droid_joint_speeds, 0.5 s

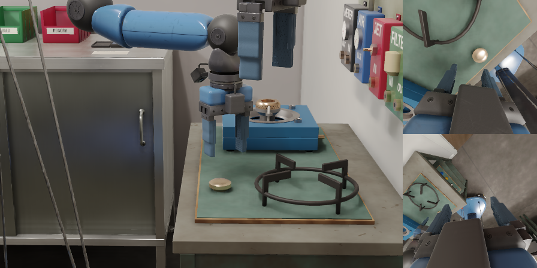R joints -12 43 68 0 -111 12, 650 -93 321, 0 0 -100, 0 -100 0, 94. L joints 1 -1 91 0 -91 -35, 428 221 87, 0 0 -100, -56 -83 0, 60. Torso joints 845. Base. Camera 1000 -901 475, -47 84 -28, 87 49 0

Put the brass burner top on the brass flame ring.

[0.00, 0.00, 0.01, 0.00, 0.00, 0.00, 0.00, -0.18, 0.05, -0.14, -0.02, 0.09, 0.20, 0.36, 0.000, 0.000, 0.000, 0.000]
